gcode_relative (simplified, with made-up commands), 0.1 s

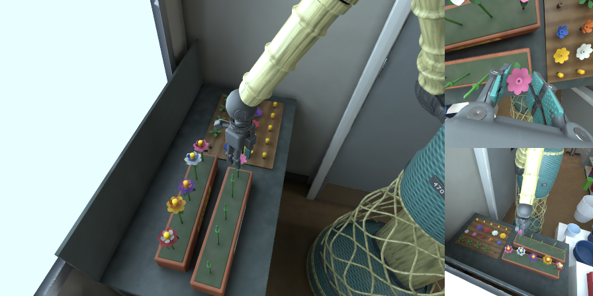R 645 -297 197, 1 0 -100, -81 -58 0, 42. Base. Camera 808 222 912, -13 -62 -78, -97 22 -2

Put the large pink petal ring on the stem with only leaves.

G91 G1 X-0.1 Y-0.1 Z-3.8 A0.0 B0.0 C0.0 S38.6
